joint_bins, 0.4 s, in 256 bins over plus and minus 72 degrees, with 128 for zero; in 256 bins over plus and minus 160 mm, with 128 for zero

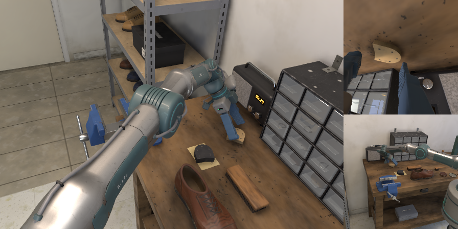R joints 4 80 29 -40 66 101, 833 -204 43, 11 -60 -79, 99 5 10, 84. Torso joints 252. Camera -23 -228 731, 73 26 -63, 36 -93 4

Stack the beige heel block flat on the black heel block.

130 129 131 127 124 129 124 128
